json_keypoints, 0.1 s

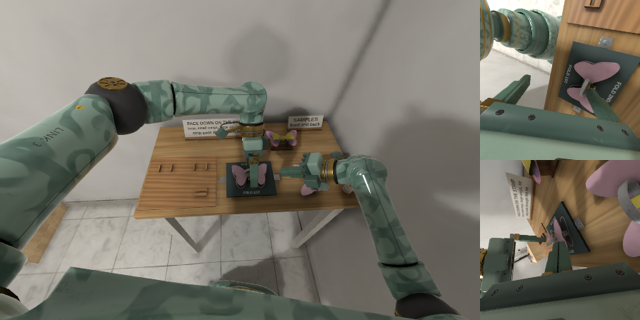R 472 -94 73, 27 78 -57, -20 -53 -82, 0. L 445 11 93, -46 -9 -88, 87 15 -47, 110. Base. Head 7 53. Camera 140 9 560, 60 7 -80, 12 -99 0
{"right": {"points": [439.2, -186.7, 141.0, 474.0, -88.2, 81.1, 470.1, -99.0, 64.3]}, "left": {"points": [500.2, 22.1, 198.9, 501.2, 20.9, 62.4, 388.3, 1.0, 123.7]}, "base": [0.0, 0.0, 0.000], "head": [0.123, 0.927]}

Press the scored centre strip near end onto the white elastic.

{"right": {"points": [439.2, -186.7, 140.9, 474.6, -87.0, 83.0, 469.6, -100.4, 62.3]}, "left": {"points": [514.8, 24.2, 190.3, 515.9, 23.0, 53.9, 403.0, 3.0, 115.1]}, "base": [0.1, 0.0, 0.000], "head": [0.121, 0.926]}
